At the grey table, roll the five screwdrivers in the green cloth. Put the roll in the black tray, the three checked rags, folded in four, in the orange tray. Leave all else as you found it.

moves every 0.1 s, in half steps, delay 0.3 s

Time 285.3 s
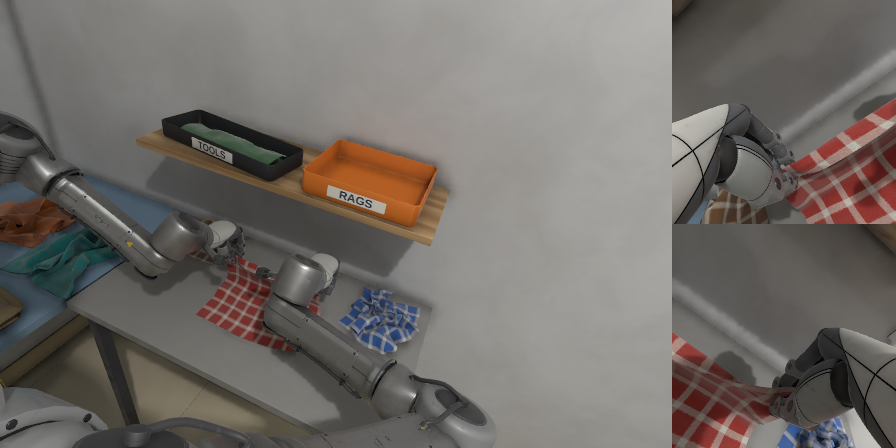C535 R513663410510597524537474589000t517543635i527554636m506551635r489552631e553620304 L458666433510596524462526411000t518455633i526441635m506441636r489447632e360589405

R480532454508500497500t502522491 L485528463508500497500t502482492
R482534454508500497500t502522491 L487528465508500497500t502482492
R484536458508500497500t502522491 L487528465508500497500t502482492
R483534462508500497500t502522491 L487526469508500497500t502482492
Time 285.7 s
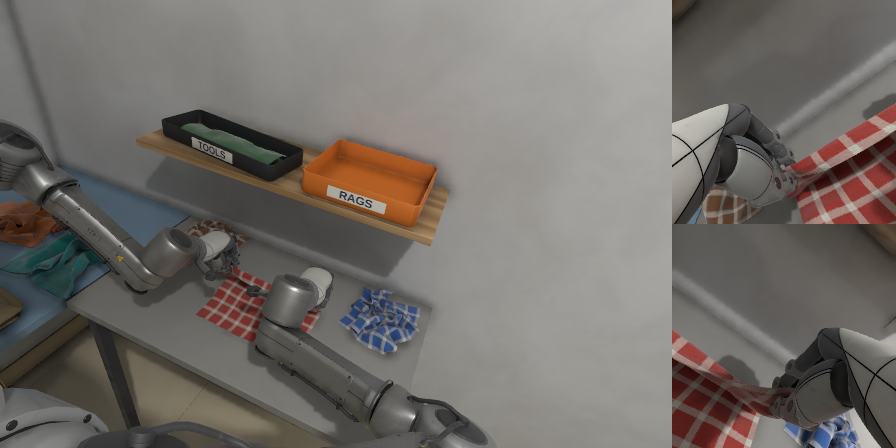C535 R509668402512595528537469588000t517543635i527554636m506551635r489552631e552626298 L455671427512595529463531412000t518455633i526441635m506441636r489447632e359595404

R485532465508500497500t502522491 L486526471508500497500t502482492
R487530469508500497500t502522491 L488526473508500497500t502482492e503526492
R490528473506500497500t502522491 L492524477508500497500t502482493e505524492
R492522477504500496500t502522491 L493518483t502482493
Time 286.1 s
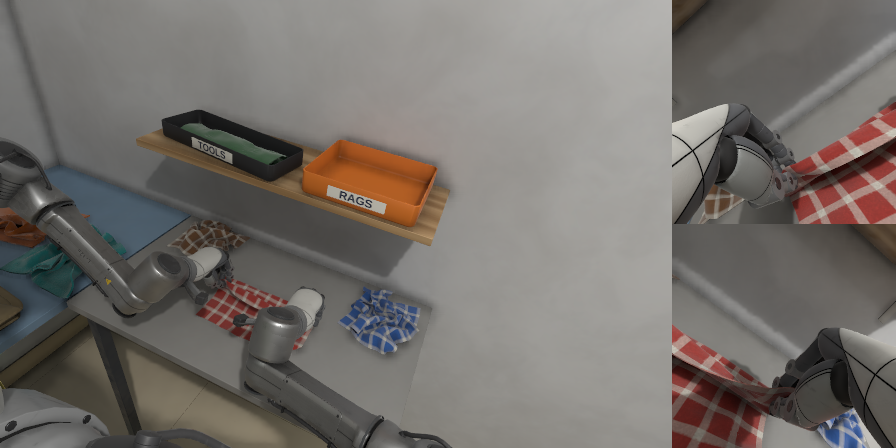C535 R506675394514593534536463585000t517543635i527554636m506551635r489552631e550633290 L453676421514593534464537414000t518455633i526441635m506441636r489447632e358603401

R493516483504500498500t502522491 L493514487504500498500t502482492
R495510490t502522491 L495506492t502482492
Rt502522491e502498502 Lt502482492
Rt502522491 Lt502482492
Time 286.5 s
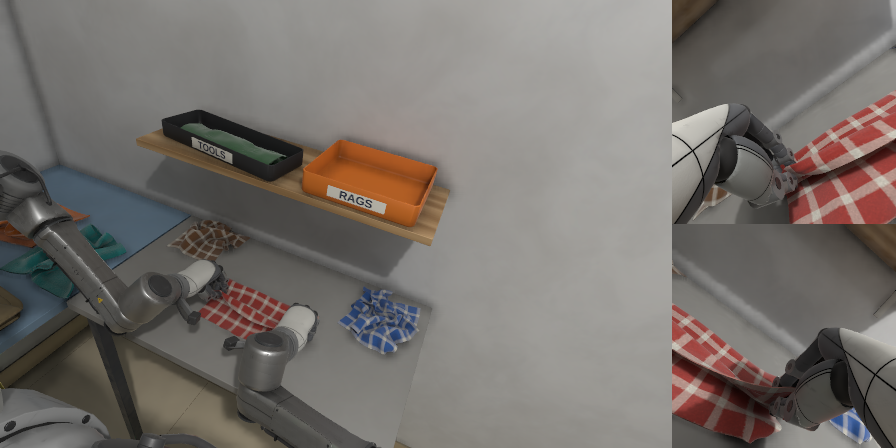C535 R504681389516591539535458584000t517543635i527554636m506551635r489552631e548637286 L451681416516591539465542416000t518455633i526441635m506441636r489447632e359607400

Rt502522491 Lt502482492
Rt502522491 L500498498t502482492
Rt502522491 Lt502482492
Rt502522491 Lt502482493
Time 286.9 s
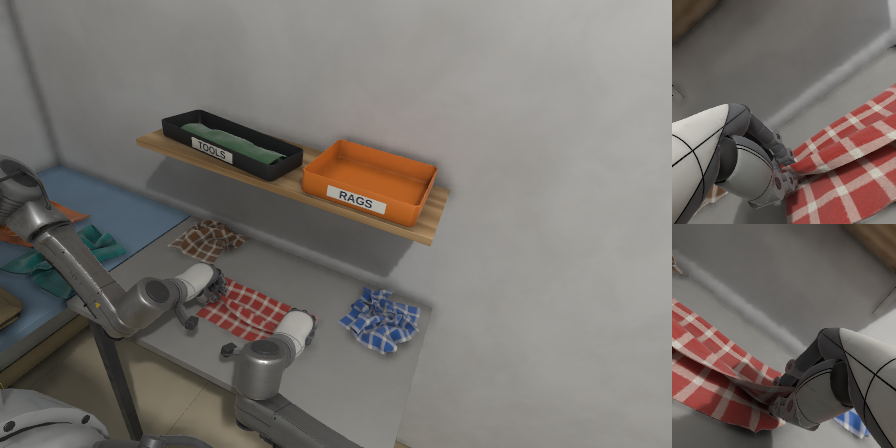C535 R504682389516591539536458583000t517543635i527554636m506551635r489552631e549637286 L451682416516591539465542417000t518455633i526441635m506441636r489447632e358608400

R500496500t502522491 Lt502482493
Rt502522491 Lt502482492
Rt502522491 Lt502482492
Rt502522491 Lt502482492
Rt502522491 Lt502482492
Rt502520492i495488495m500495497r500501500 Lt501484494i497511496m500506497r500499500
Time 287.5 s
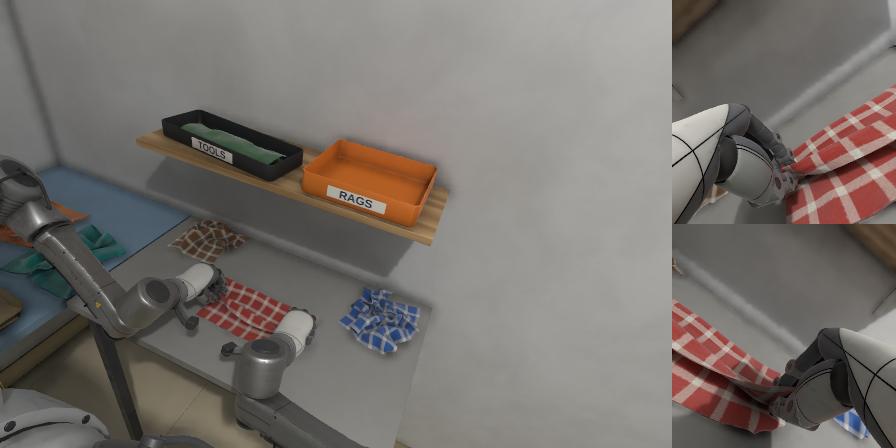C535 R504681389516591539536458583000t517543635i527554636m506551635r489552631e549636286 L451682416516591539465542417000t518455633i526441635m506441636r489447632e359608400

Rt500507496i498500499m500506500r500511501 L500498498498500500500t499497498i498500499m501497499r500490501
R498498498498500500500t497487500i499516501m500522502r500518501 L498498496496500502500t497515501i500485501m501485500r500482501
R498498496494500501500t496478500i500523501m500526502r500529501 L498498496494500503500t496524501i500479500m500485499r500480500
R498496496494500501500t496476500i499522499m500518499r500520499 L498498496494500503500t496524501i500480500m500483500r500487499
R498496496494500501500t498487500i499513499m500511499 L498498496494500503500t498513500i499490499r500489499
R498496496494500503500m500505499r500502499 L498496496494500501500i499497500
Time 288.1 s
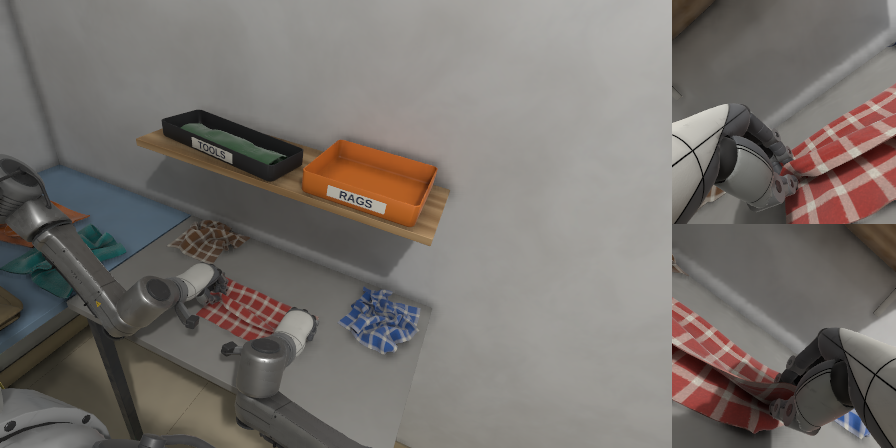C535 R504681389516591537536460584020t516533634i526568637m507570637r489570632e549636286 L451682415515592537464540415022t516467634i526429636m507429635r489430632e358607400

R497496494494500503500 L498496496492500503500r500495500
R497496494494500503500t500501500 L498496496492500503500
R498496496494500503500 L496496496492500503500
R498496496492500503500 L496496498492500503500
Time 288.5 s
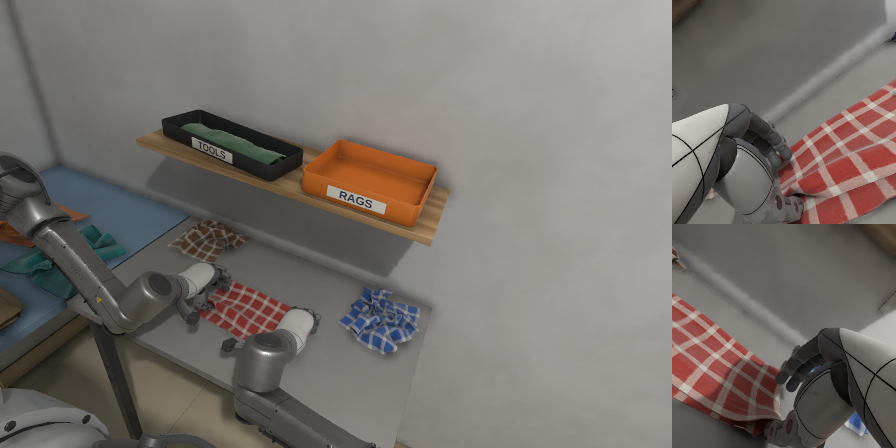C535 R503681388514593533536464586044t514520634i525581636m507581635r488581631e549635287 L451682415513594532464535414045t514480634i525419635m507419635r489419631e358606400

R496494496492500501500 L498496498490500503500t500499500e503482506
R497494494492500501500 L498496496490500503500
R499494494494500503500 L498496496492500503500
R499494494492500503500 L499492494492500503500
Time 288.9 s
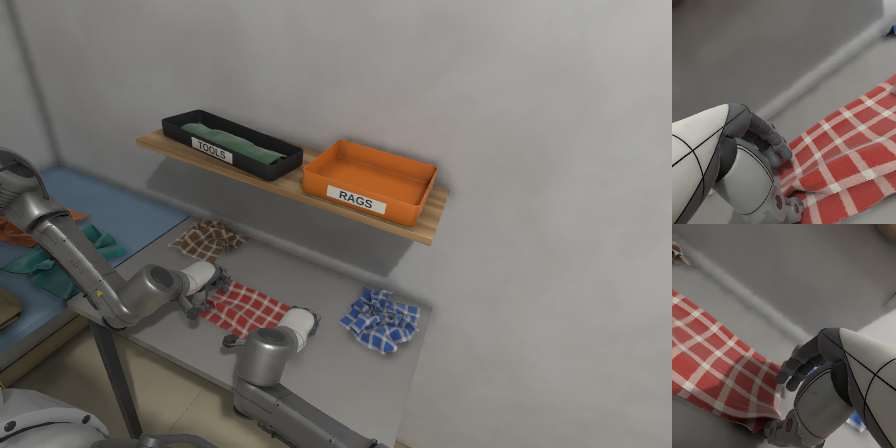C535 R503681387512595528537470588043t514521634i525581636m507581635r488581631e550634288 L450681414511596526463528412044t514480634i525419636m507419635r489419632e358603401

R495490490492500503500 L497488492492500503500
R493484485492500503500e509484511 L493484487494500503500
R492478481492500503500 L491478483494500503500
R490472481492500503500 L490472481494500503500
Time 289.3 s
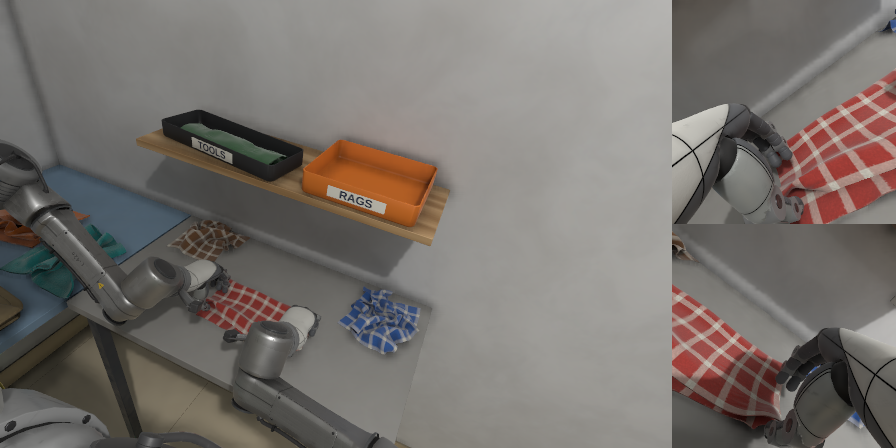C535 R502680386510597523538475589043t514521634i525581636m507581635r488581631e551633289 L450680413509598520462521410044t514479634i525419636m507419635r489419632e358600402

R492472479490500503500 L490470481494500503500
R492474479492500503500 L490474481496500504500
R493478483494500503500 L491480485496500502500e500480504
R495486488496500502500 L495486490
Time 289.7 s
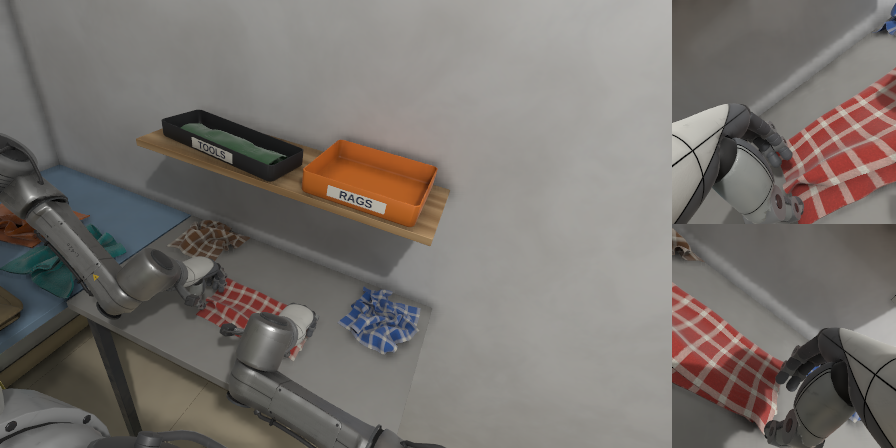C535 R500674381507599516538483591043t514521634i525581636m507581635r488581631e553630290 L448675409506599515462516409044t514479634i525419636m507419635r489419632e356597403

R497492494 L499492494498500500500
R498498498498500500500
R498498500
hold
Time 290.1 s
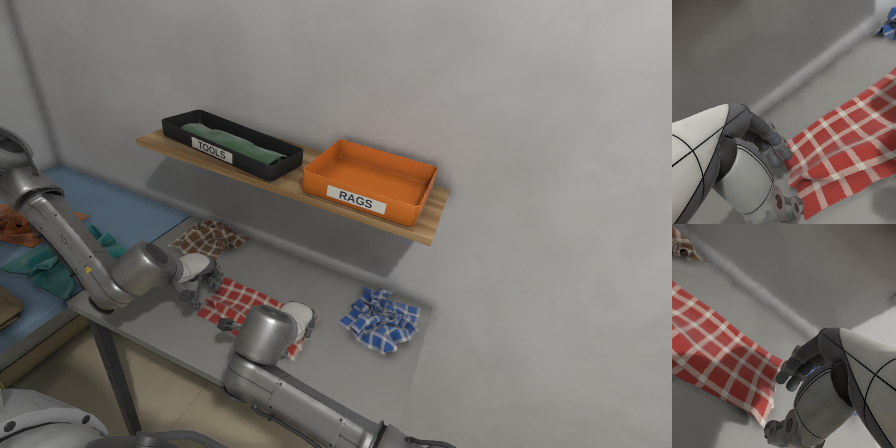C535 R500672379506599513538485591043t514521634i525581636m507581635r488581631e554628290 L447673407506599513462514409044t514479634i525419636m507419635r489419632e355594403

L500500500t500498500i500503500m500503500r500503500
L500502504498498502500t501495500i500505500m500505500r500505500
L501508508496498502500i500505500m500505500r500505500
L503514514494496501500t501496500i500505500m500505500r500505500
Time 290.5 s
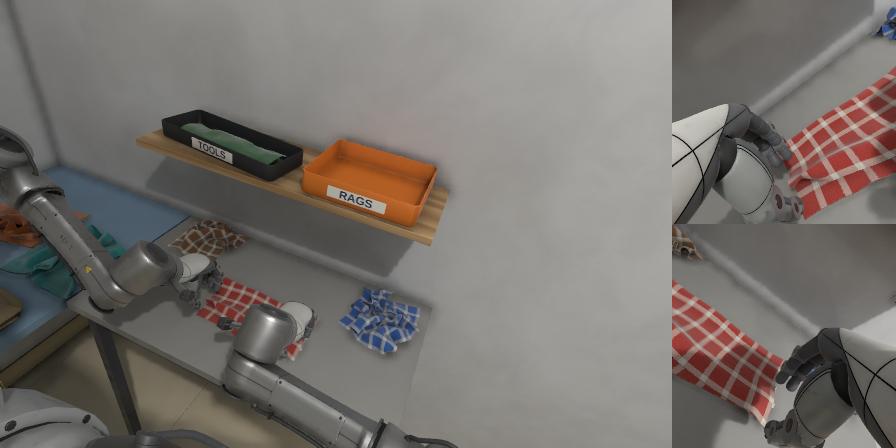C535 R500672379506599513539486591043t514521634i525581636m507581635r488581631e554628290 L447673407506599513462514409043t514479634i525420636m507420635r489419632e356594403

L504518518494496501500t501497500i500505500m500505500r500504500
L504518518494494503500t501497500r500503500
L505518516494496503500t500498500m500501500
L503518512494496501500t500494499i500504499m500502499
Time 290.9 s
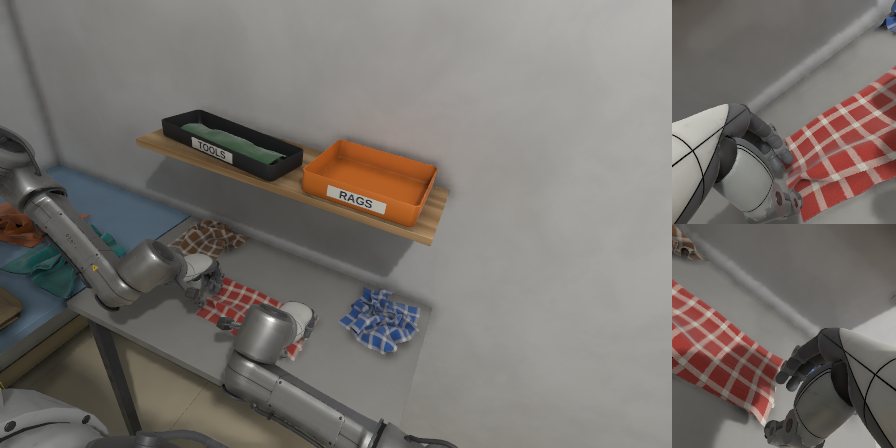C535 R500672379506599513538486591043t514521634i525581636m507581635r488581631e554628290 L448676410504600509464510407031t515473634i525426636m507426635r489426632e357594403

L501516508496498502500t500499500i501500500m500501500
L500514504i500499500m500499500
L500514502498500500500m500499501
L498516500e504502500
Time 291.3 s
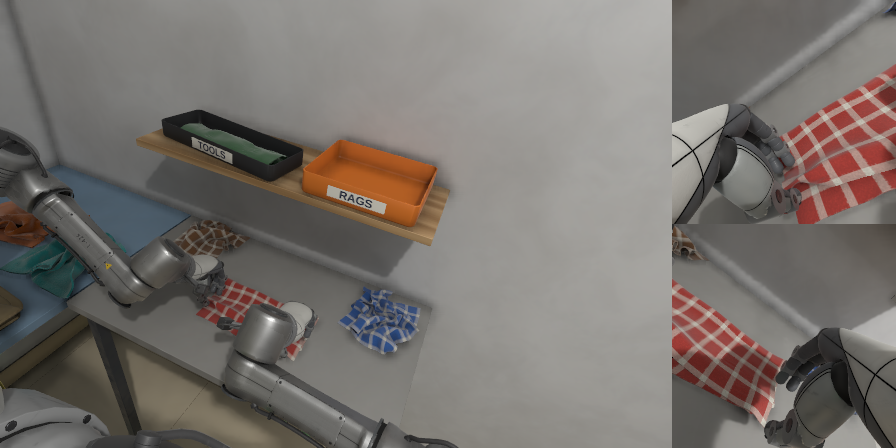C535 R500672379506599513538486591043t514521634i525581636m507581635r488581631e554628291 L448680413502600505466505406023t515469634i525430635m507429635r489427631e358596403

L498514498e506502501
L498510498e506508499
L500506498
hold
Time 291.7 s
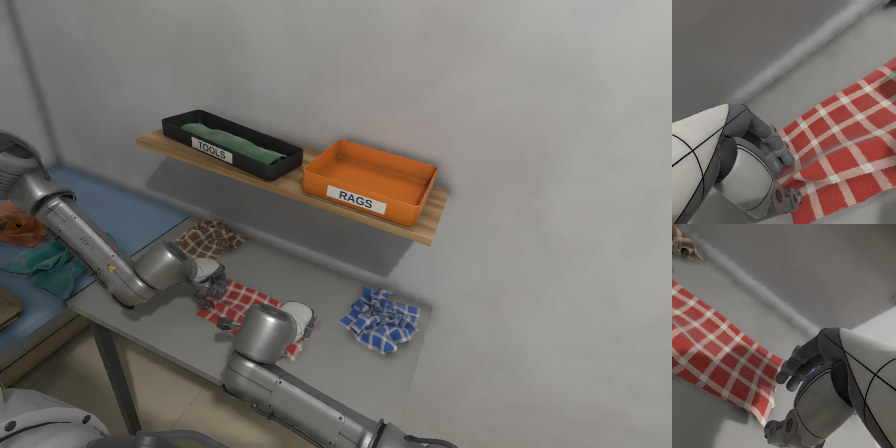C535 R500672379506599513538486591043t514521634i525581636m507581635r488581631e554628290 L448683413502600504466504406026t515471634i525428635m507428636r489427631e359596403

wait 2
Lt500498500i500502500m500504499r500503500
Lt501496500i500505500m500506499r500505500
Lt501496500m500506500r500505500
L498498500t501496500i500505500m500504500r500506500
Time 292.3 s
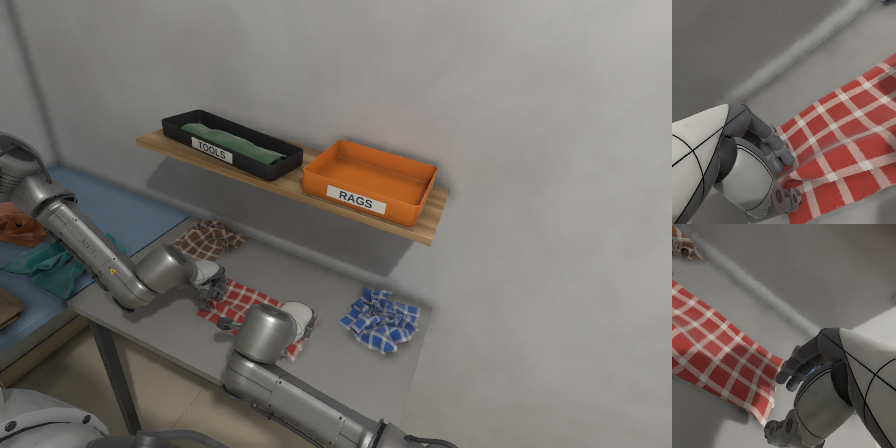C535 R500672379506599513538486591043t514521634i525581636m507581635r488581631e554628290 L449684413502600504466504406026t515471634i525428635m507428636r489428631e359597403

Lt501497500i500505500m500505500r500506500
Lt500497500i500505500m500505500r500506500
Lt500497500i500505500m500505500r500506500
Lt501497500i500505500m500505500r500506500
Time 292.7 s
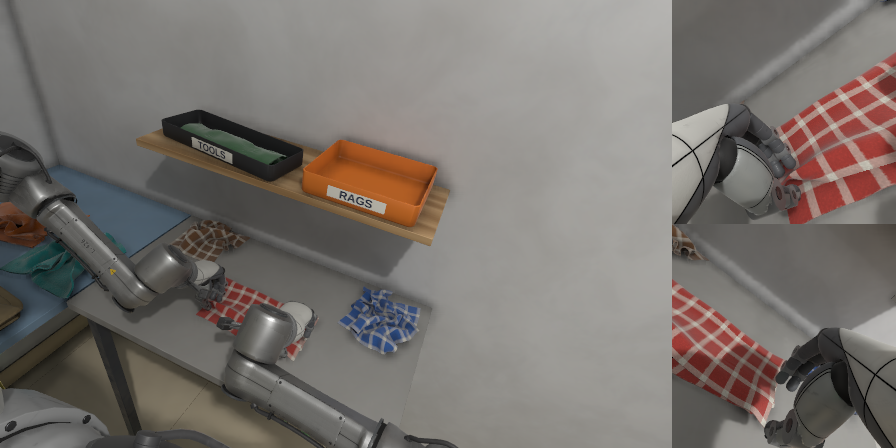C535 R500672379506599513538486591043t514521634i525581636m507581635r488581631e554628290 L448684413502600504466504406015t516466634i525434635m507435635r489434632e359597403

Lt501496500i500505500m500505500r500506500
Li500506500m500505500r500506500
Lt501496501i500506500m500506500r500506500
Lt501495500i500506499m500506499
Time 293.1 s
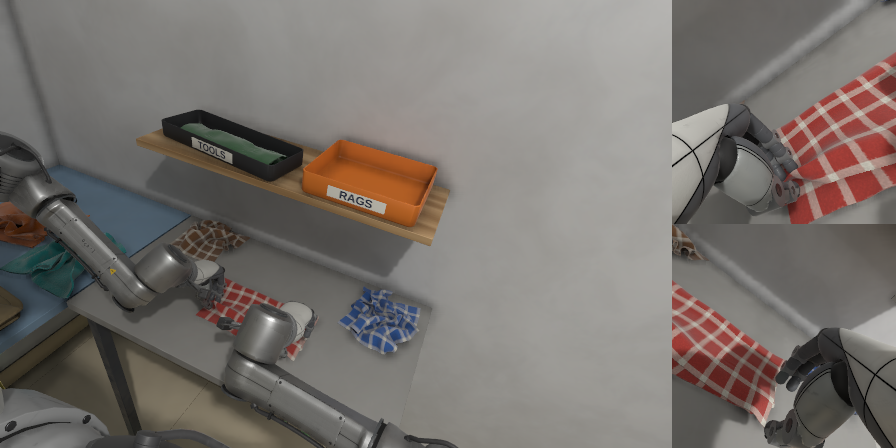C535 R500672379506599513538486591043t514521634i525581636m507581635r488581631e554628290 L448684413502600504466504406006t516462634i525440636m507441635r489442632e359597403

Lt501494500i500505499m500506499
Lt501494498i499504499m500504498
Lt501489497i498506498m499506497
Lt502484495i498508497m499507496
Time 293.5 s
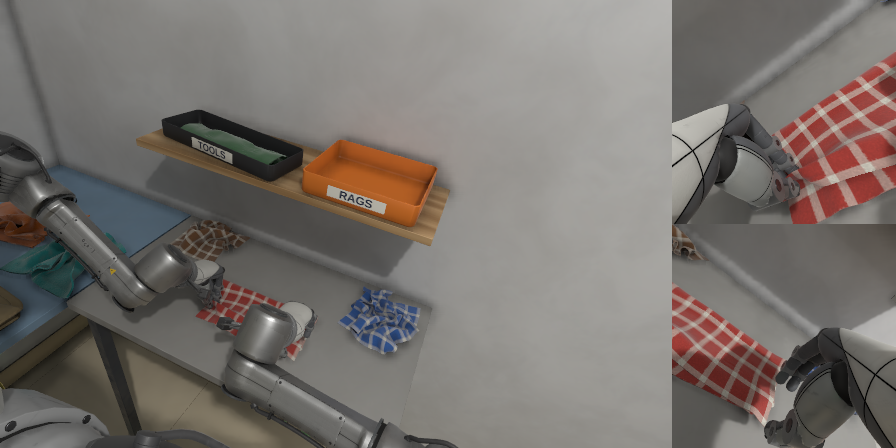C535 R500672379506599513538486591043t514521634i525581636m507581635r488581631e554628290 L448684414502600504466504406001t516462636i526446636m507444637r489449632e359597403

Lt502483495i498508497m499508496
Lt502483495
Lt502484495
Lt502484495
Lt502484495
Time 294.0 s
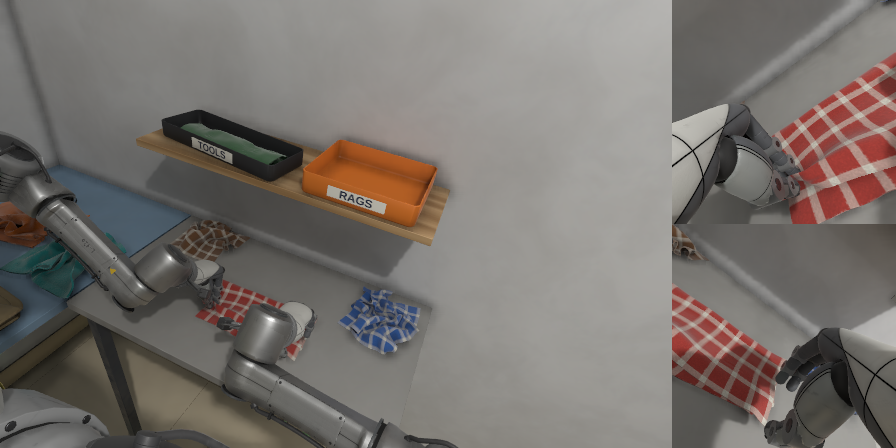C535 R500672379506599513538486591043t514521634i525581636m507581635r488581631e554628290 L448684414502600504466504406000t517461635i525447635m507444637r489449632e359597403

Lt502484495
Lt502484495
Lt502484495
Lt502484495
Lt502484495
Lt502484495
Lt502484495
Lt502484495
Lt502484495
Lt502484495
Lt502484495
Lt502484495
L500498498498500502500t502484495
L500496500492500503500t502484495
L502494502486500505500t502484495
L501490506479500508500t502484495
L501486508475500510500t502484495
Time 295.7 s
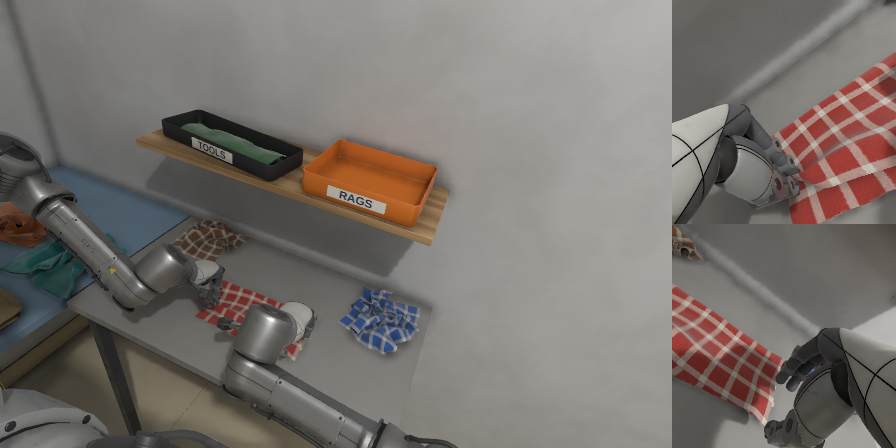C535 R500672379506599513538486591043t514521634i525581636m507581635r488581631e554628290 L449684413501600503466503406000t517461635i525447635m507444637r489449632e360596403

L503484508473502512500t502484495
L503486508473502512500t502484495
L503486506473502512500t502484495e529458509
L503486506473500512500t502484495e532462507
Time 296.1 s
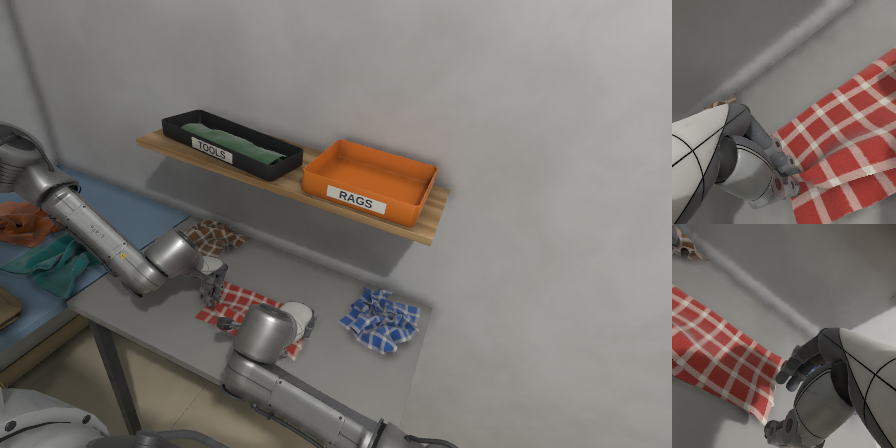C535 R500672379506599513539486591043t514521634i525581636m507581635r488581631e554628290 L449682414495599487466486407000t517461635i525447635m507444637r489449632e362590405

L503486508475500512500t502484495e534468505
L503488506477500510500t502484495e530480503
L502490504481502508500t502484495e528484502
L500492502486502505500t502484495
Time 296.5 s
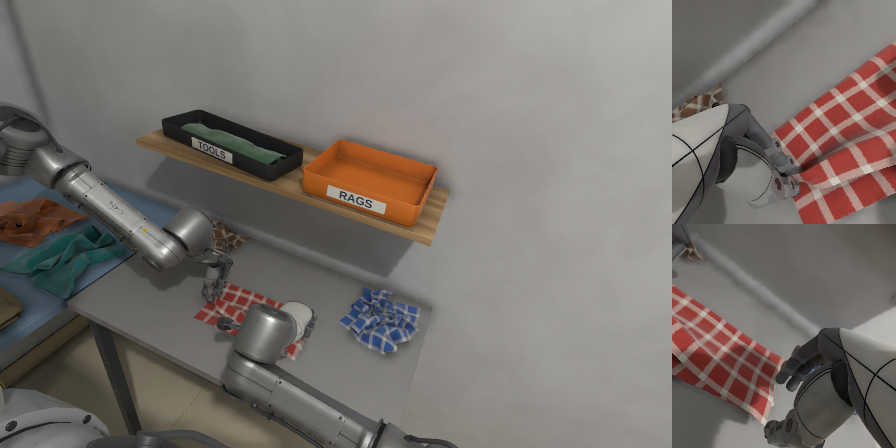C535 R500672379506599513538486591043t514521634i525581636m507581635r488581631e554628290 L449680415487594468467466412000t517461635i525447635m507444637r489449632e367582406

Lt502484495
Lt502484495
Lt502484495
Lt502484495
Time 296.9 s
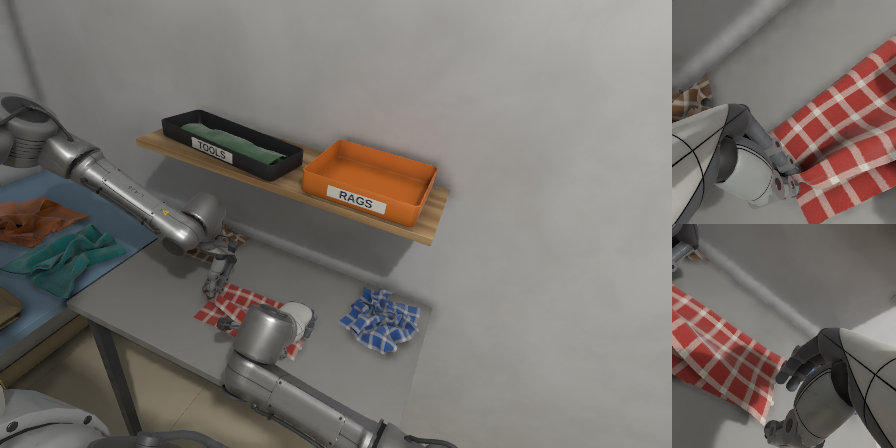C535 R500672379506599513539486591043t514521634i525581636m507581635r488581631e554628291 L450678416482588457469453417000t517461635i525447635m507444637r489449632e370580407

Lt502484495
Lt502484495
L498500496498500500500t502484495
L497500492496500502500t502484495
L495502486494500501500t502484495
L493502483492502501500t502484495
L493506483492502503500t502484495
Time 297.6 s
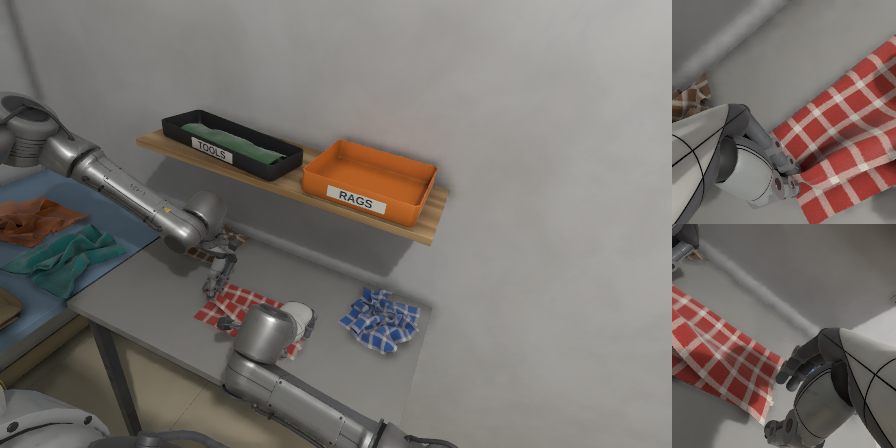C535 R500672379506599513539486591043t514521634i525581636m507581635r488581631e554628291 L450678415482588456469452418000t517461635i525447635m507444637r489449632e371580407

L495506488494502503500t502484495
L497508492496500502500t502484495
L498510498496500502500t502484495
L500512500t502484495
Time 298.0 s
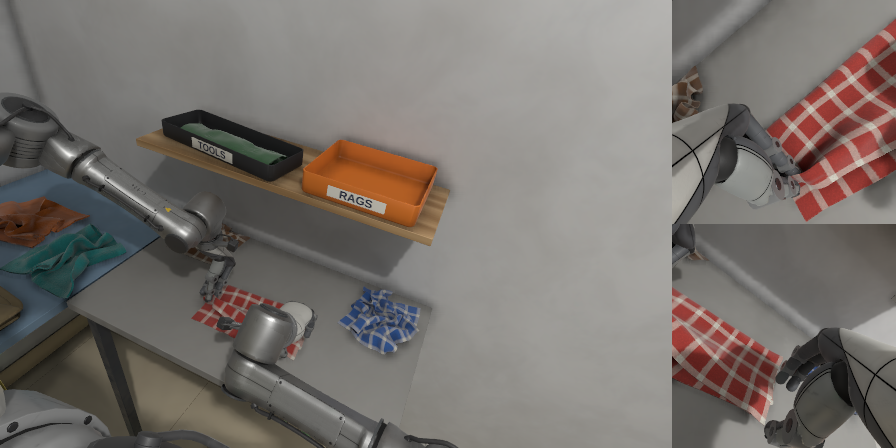C535 R500672379506599513538486591043t514521634i525581636m507581635r488581631e554628291 L448679412479585451469447421000t517461635i525447635m507444637r489449632e371581407

L500510500498500502500t502484495
L498508500498500500500t502484495
L498506500498500500500t502484495
Lt502484495
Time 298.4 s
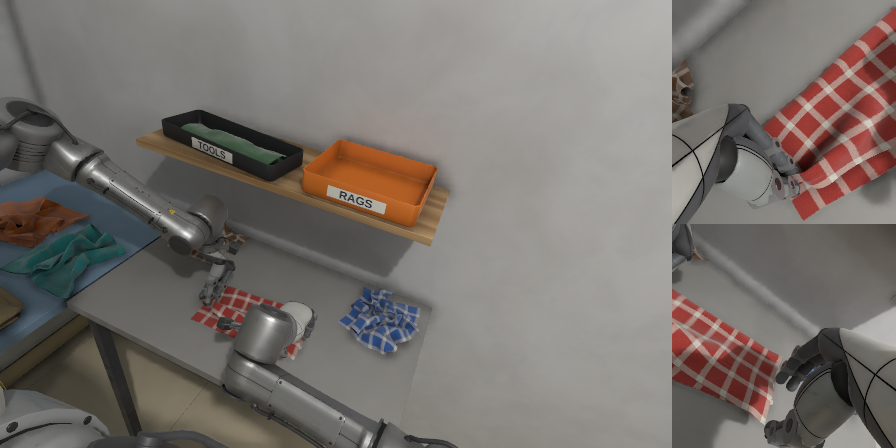C535 R500672379506599513539486591043t514521634i525581636m507581635r488581631e554628291 L449682412479584450469445422000t517461635i525447635m507444637r489449632e372582406

Lt502484495
Lt502484495
Lt502484495
Lt502484495
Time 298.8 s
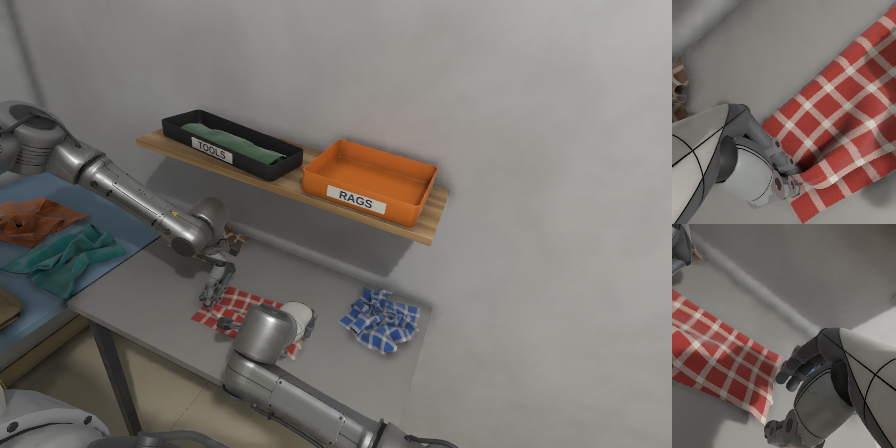C535 R500672379506599513538486591043t514521634i525581636m507581635r488581631e554628291 L448683412478583449469444423000t517461635i525447635m507444637r489449632e373583406

L498498498t501488496i499502499m499503497r500495500
L499496494t500500498i500490501m500492499r500485501
L497494492t498510499i501481502m500486500r500481501
L497492492t498514499i500479499m500485499r500482499
L495494494t498512500i500485499m500488499r500489499
L497494494t499505500i499494499
L497494494
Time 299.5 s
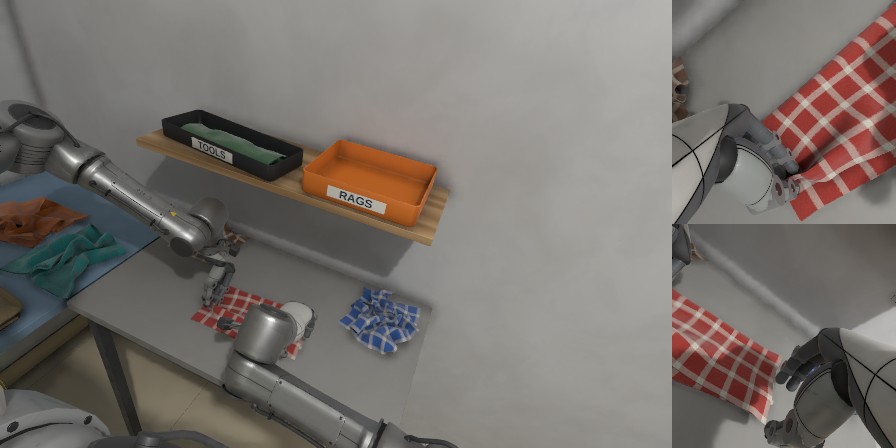C535 R500672379506599513538486591043t514521634i525581636m507581635r488581631e554628291 L448682411478583449469444423021t515468634i525431636m507432636r489430632e372583406

L497494492
L495494492
L497494492
hold
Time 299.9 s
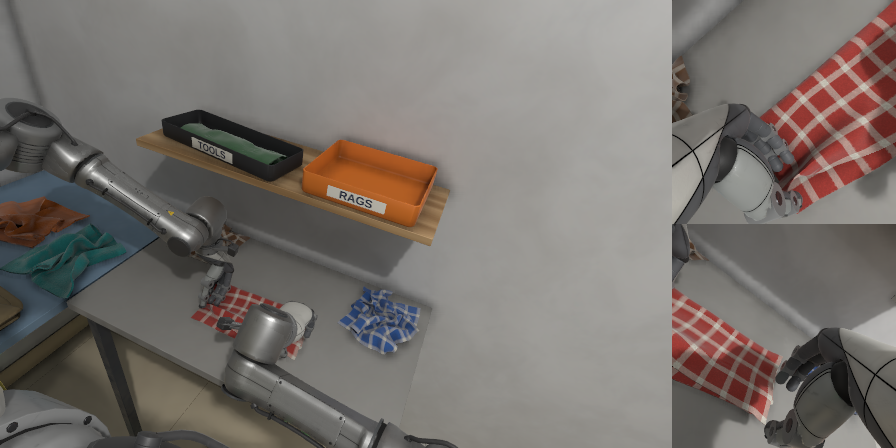C535 R500672379506599513538486591043t514521634i525581636m507581635r488581631e554628291 L448681410479583449469444423032t515474634i524425635m507426635r489425631e371582406

L498496496
L494488497504500498500
L492478497510500495500
L490470497515502493500e478480500
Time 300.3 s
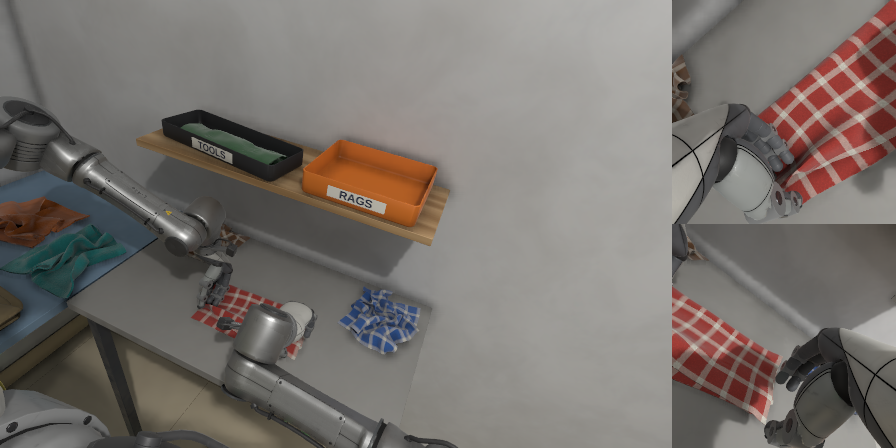C535 R500672379506599513538486591043t514521634i525581636m507581635r488581631e554628291 L447681409478583449469444423032t515474634i524425635m507425635r489425631e371582406

L488470495517502493500e476480500
L488470495517500493500e478482500
L488472495515500493500e476486500
L490470495515502493500
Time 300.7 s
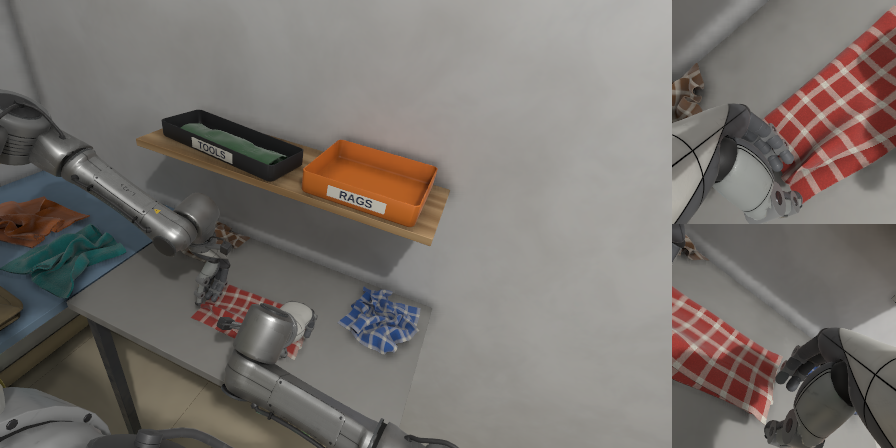C535 R500672379506599513538486591043t514521634i525581636m507581635r488581631e554627290 L446676409481588457467453418032t515474634i524425635m507425635r489425631e366578407

L490472495515502493500
L492478495510500495500
hold
L498498498
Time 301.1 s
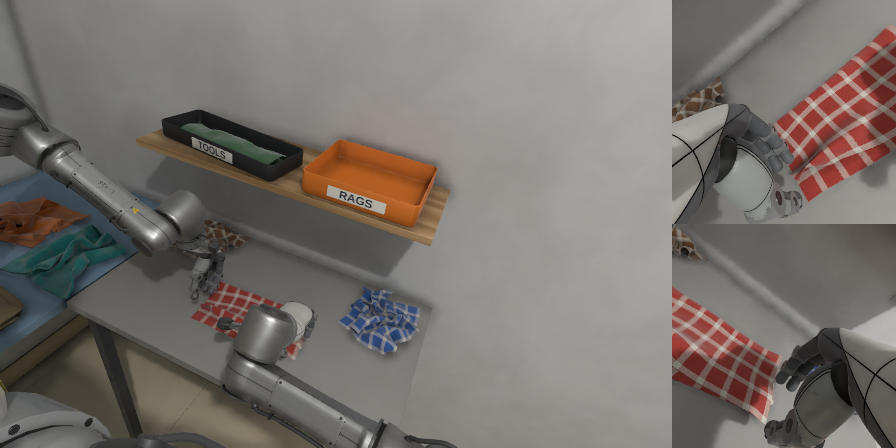C535 R500672379506599513539486591043t514521634i525581636m507581635r488581631e554629291 L444670409486593467464464414032t515474634i524425635m507425635r489425631e360575406

hold
Lt500498500i500501500r500501500
L500502498504500498500r500503500
L500508496512500495500t501489498i500505499m500502500
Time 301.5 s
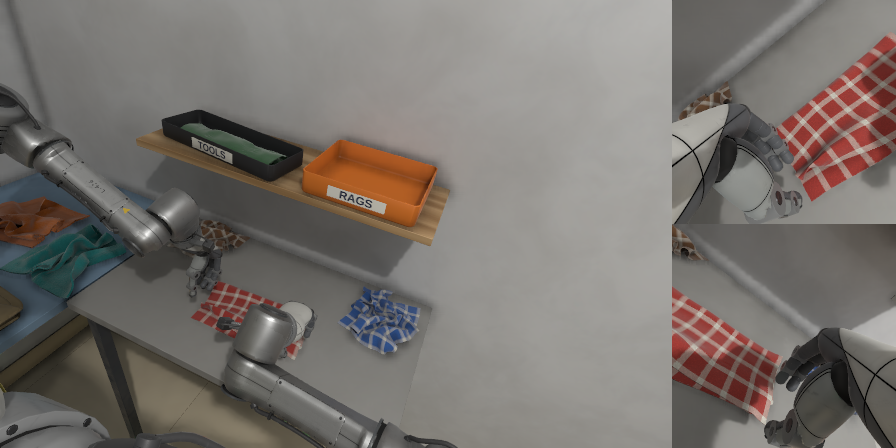C535 R500672379506599513539486591043t514521634i525581636m507581635r488581631e554629291 L444669409487594469464466413032t515474634i524425635m507425635r489425631e359575406

L502518496521498492500t500498500i500502500
L503524494527496488500t500495499i500503500
L505528494531494487500t501489497i500507498m500504499
L507528493533494487500t499503500i501500500m500501500
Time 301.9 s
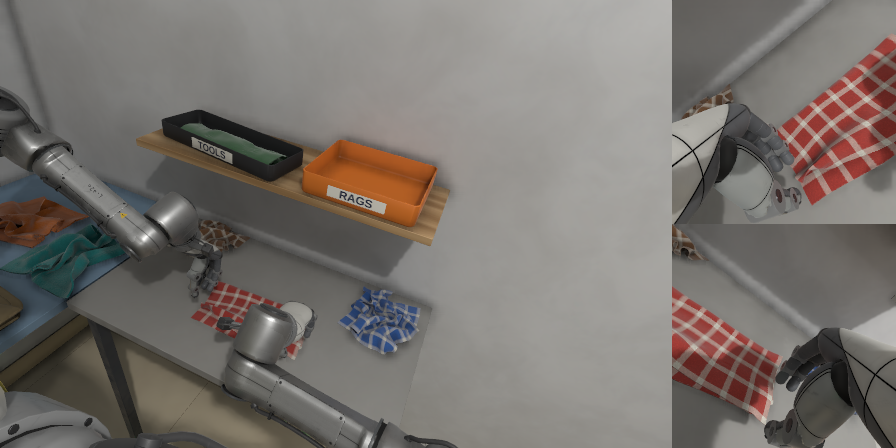C535 R500672379506599513538486591043t514521634i525581636m507581635r488581631e554629291 L444671409490597476464474411023t516467633i524429635m507427635r489428631e358578406

L506528495529496488500i500498501e509556493
R500498498 L504526496521498492500e506540495
L502522500512498495500t499503501
L500518502
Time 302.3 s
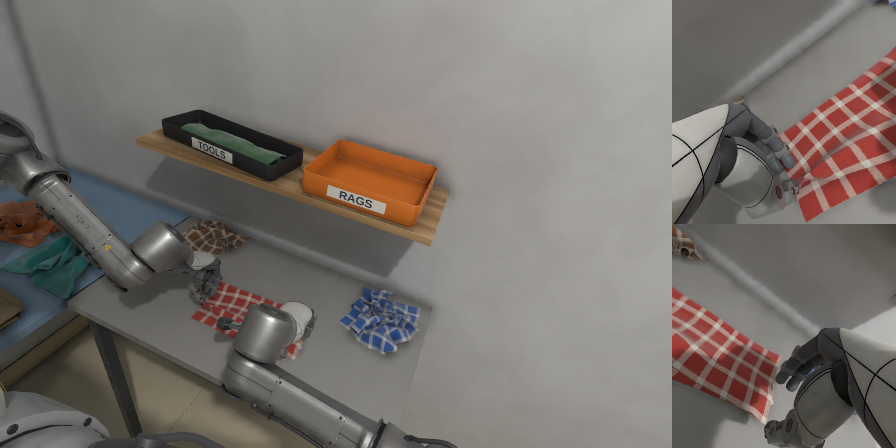C535 R499672379506599513538486591043t514521634i525581636m507581635r488581631e554629291 L446677409499600497466497406022t516467633i525430635m507429635r489428631e358590405

L500514504
L503510506
L505504508
L505500510
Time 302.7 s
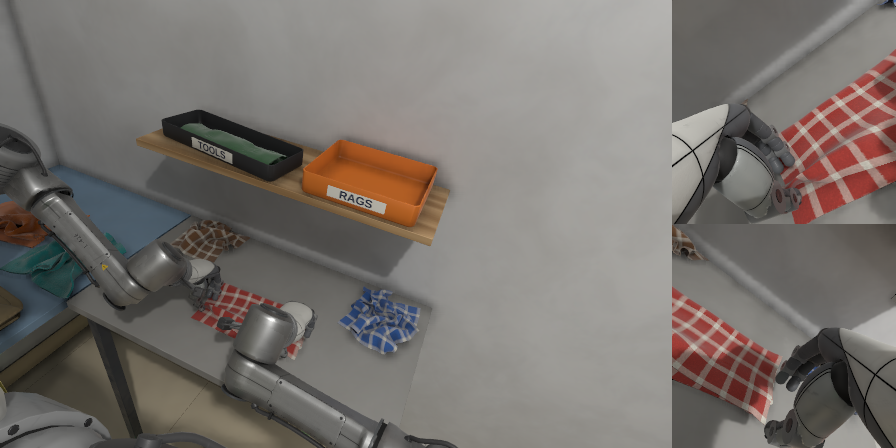C535 R500672379506599513538486591043t514521634i525581636m507581635r488581631e554629291 L447682410501600503466503406026t515470634i524429636m507428635r489428631e359594404

L505498514
L505498516
L504502518
L505506516
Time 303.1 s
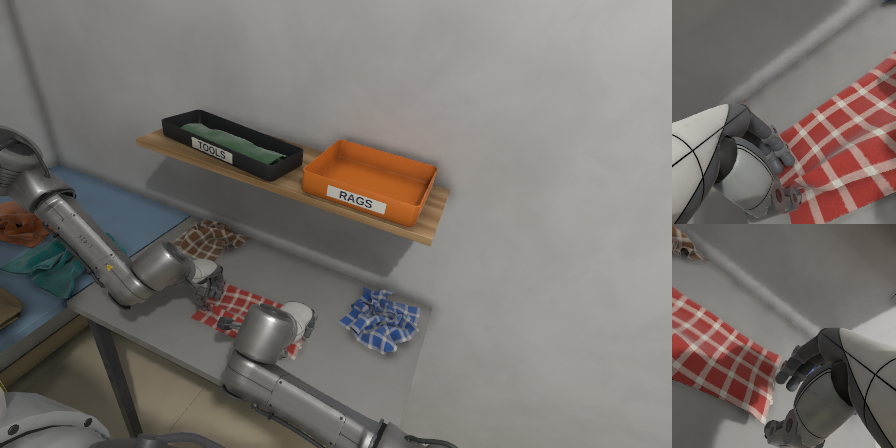C535 R500672379506599513538486591043t514521634i525581636m507581635r488581631e554629291 L448682413501600502466503406026t515470634i524429636m507428635r489428631e359595404

L505508512
L503506508
L502506504
L500504502
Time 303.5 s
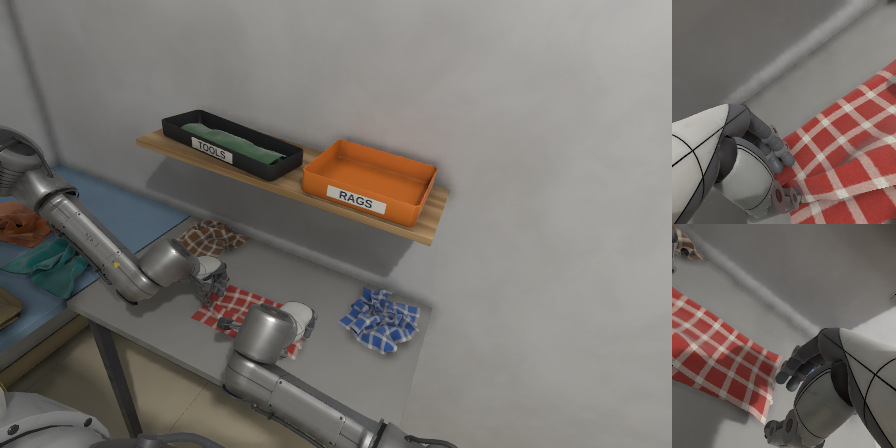C535 R500672379506599513538486591043t514521634i525581636m507581635r488581631e554629291 L449683416501600502466503406026t515470634i524429636m507428635r489428631e360595404

Le506498501
L498502500
hold
hold
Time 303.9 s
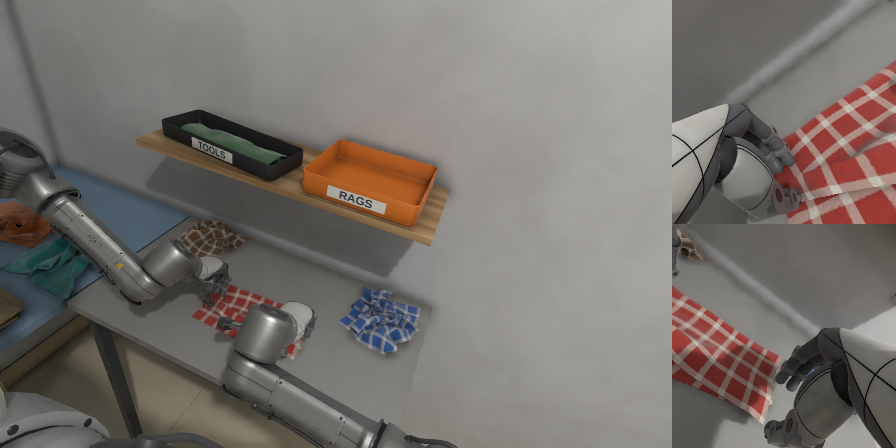C535 R500672379506599513538486591043t514521634i525581636m507581635r488581631e554629291 L449684417501600502466503406026t515470634i524429636m507428635r489428631e361595404

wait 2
L498502496t500501500i500499499m500499500r500499500
L497502494t499505500i500495500m500496501r500495500
L497502492t498510500i500492500m500492500r500492500
L495502492t498515500i500490500m500490500r500490500
L495500490t497518500i500489500m500489500r500490500
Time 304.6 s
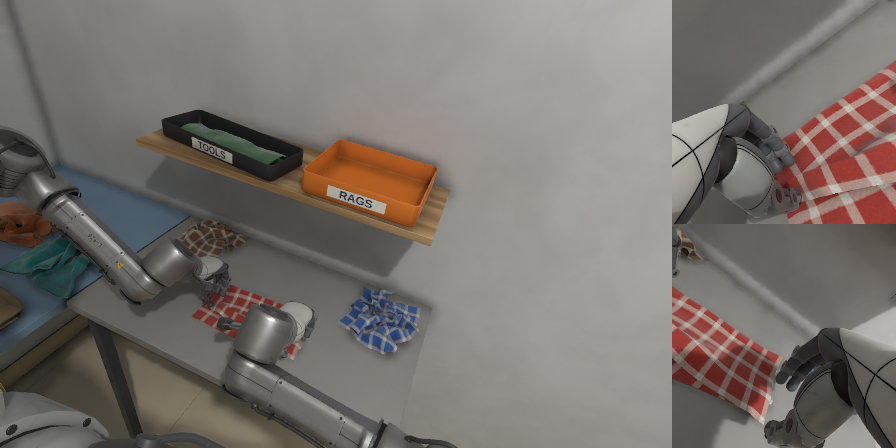C535 R500672379506599513538486591043t514521634i525581636m507581635r488581631e554629291 L449684417501600502466503406026t515470634i524428635m507428635r489427631e361595404

L495500490t497520499i500489500m500489500r500489500
L497502492t497520498i500489500m500489500r500489500
L497500492t498515498r500493500
L497500492t499508499
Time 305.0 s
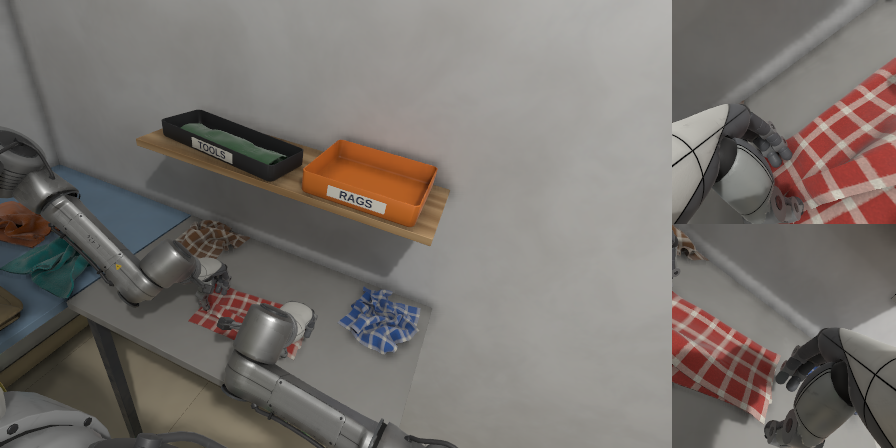C535 R500672379506599513538486591043t514521634i525581636m507581635r488581631e554629291 L449684416501600502466503406054t513485634i525416635m507416635r489415631e360596404

L497498492t499501500i500502500m500501500
L497498492t501482502i500509500m500505500r500504500
L497498492t502467500i499517499m500509499r500507500
L497498492t503459496i499520497m499511498r500507500
